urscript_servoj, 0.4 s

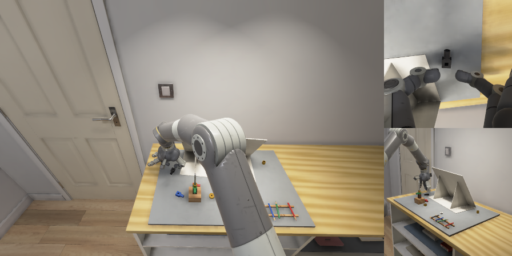R joints -31 44 9 83 -32 55 -50, 617 378 855, 17 -1 -99, 13 99 2, 26, tips 0 -26 158, 30 123 158, 0 23 160, -30 125 157. Torso joints 689. Base. Camera 27 171 1573, 80 12 -59, 16 -99 0
servoj([-0.5327, 0.7649, 0.1611, 1.4432, -0.5534, 0.9653, -0.8644])
rq_move(211)
set_thumb([0.000, -0.026, 0.158])
set_index([0.030, 0.123, 0.158])
set_middle([0.000, 0.023, 0.160])
set_ring([-0.030, 0.125, 0.157])
set_torso([0.689])
set_base([0.000, 0.000, 0.0000])

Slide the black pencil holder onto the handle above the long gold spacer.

servoj([-0.5347, 0.7755, 0.1566, 1.4464, -0.5516, 0.9474, -0.8474])
set_index([0.030, 0.125, 0.157])
set_middle([0.000, 0.024, 0.160])
set_ring([-0.030, 0.124, 0.157])
set_base([0.000, 0.000, 0.0002])
